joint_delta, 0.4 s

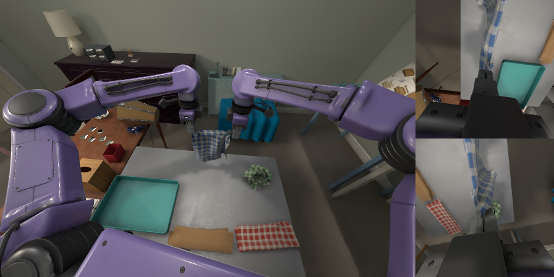R joints 124 9 61 77 -23 -94 -11, 524 -3 318, 0 0 -100, 100 8 0, 7. L joints 118 43 72 98 -36 -108 1, 508 178 318, 0 0 -100, -100 -8 0, 2. Torso joints 771. Base. Camera 127 18 724, 64 15 -75, 23 -97 0

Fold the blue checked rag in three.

R496501499504494507499501 L496501498503493507498498 T505 B500500500
